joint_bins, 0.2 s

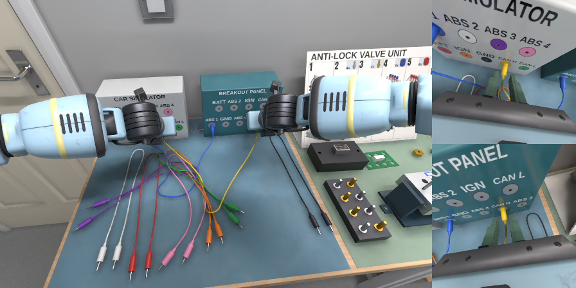R joints 126 22 -123 83 -126 43 80, 702 -134 82, 67 7 -74, 10 -99 0, 23. L joints 113 32 -103 93 -138 64 84, 668 170 82, 67 7 -74, 11 -99 1, 23. Torso joints 407. Base. Head 0 46. Camera 194 0 514, 70 0 -72, 0 -100 0

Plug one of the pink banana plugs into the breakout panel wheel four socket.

144 138 127 150 138 129 118 53 137 138 130 149 134 135 124 53 129 128 128 128 128 128
